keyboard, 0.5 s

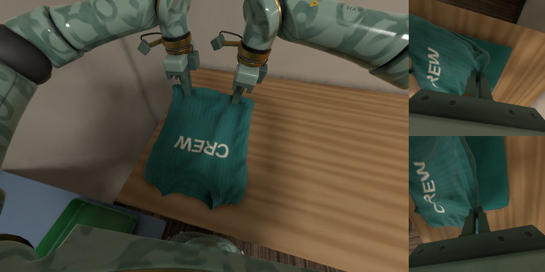R 93 278 337, -10 99 7, 24 -4 97, 7. L -51 275 375, 9 100 2, 25 -4 97, 7. Base. Head 9 54. Camera 447, 0 81 58, 100 0 0

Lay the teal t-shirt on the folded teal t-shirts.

R> d10 f39 w42 k2 x1 L> d11 f39 w42 k2 x1
